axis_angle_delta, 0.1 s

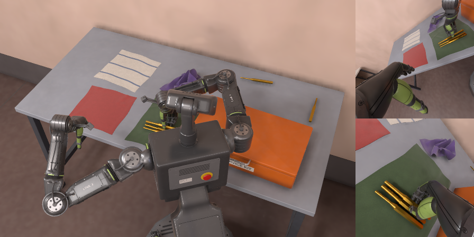R 415 19 29, -30 16 -94, 82 -46 -34, 11, tips 15 34 124, 21 61 125, 5 59 125, -12 57 122, -27 58 109. L 271 402 231, 0 0 -100, -94 35 0, 96, tips 15 12 123, 21 -106 124, 4 -106 125, -13 -107 122, -28 -104 102. Base. Camera -917 248 1562, 66 -15 -74, -24 -97 -2

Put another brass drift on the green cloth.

right position: 0.0 0.0 0.0; gripper: 0.0; thumb: -0.2 1.4 -0.5; index: 0.0 -0.6 -0.2; middle: 0.0 -0.6 -0.3; ring: 0.0 -0.3 -0.1; little: 0.0 0.0 0.0
left position: 0.0 0.0 0.0; rotation: 0.77 -0.64 -0.03 0.1
base: 0.0 0.0 0.0
